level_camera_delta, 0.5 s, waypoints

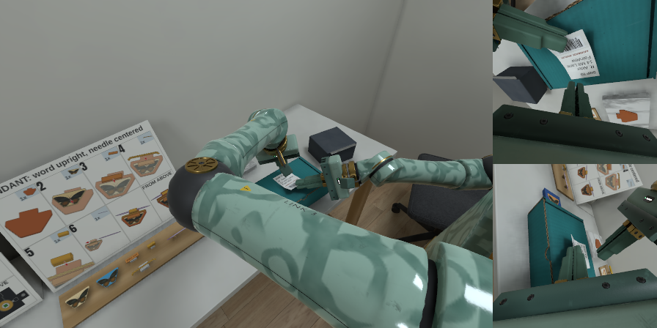R 103 536 460, -91 38 18, -28 -86 42, 0. L 60 515 521, 21 92 32, -98 21 3, 3. Base. Camera 1430, -7 69 72, 100 10 0

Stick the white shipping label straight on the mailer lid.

R500502498500500500499 L501531500501500500504 B500500500
